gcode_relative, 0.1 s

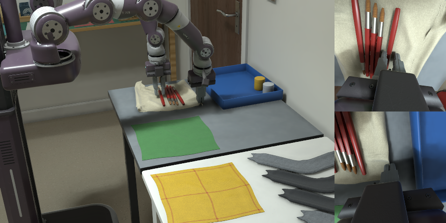R 581 -71 20, 0 21 -98, 100 0 0, 2. L 448 41 27, 1 -2 -100, -99 11 -1, 18. Base. Camera 70 -1647 766, 21 88 -43, 97 -25 -5

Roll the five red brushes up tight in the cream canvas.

T1 G91 G1 X0.0 Y0.0 Z0.0 A0.0 B0.0 C0.0 S0.7
T2 G91 G1 X-0.1 Y0.0 Z1.2
